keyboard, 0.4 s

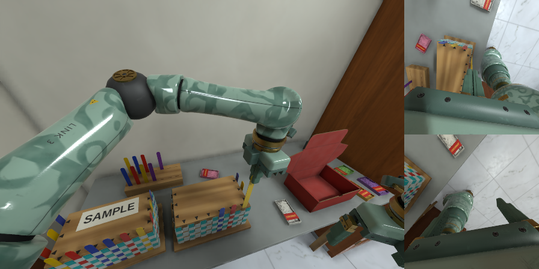R 357 371 109, 0 100 0, 95 0 -30, 110. L 150 316 254, -1 100 0, 26 0 -97, 0. Base. Camera 1409, 0 55 84, 100 0 0

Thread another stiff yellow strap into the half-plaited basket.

L> a1 f3
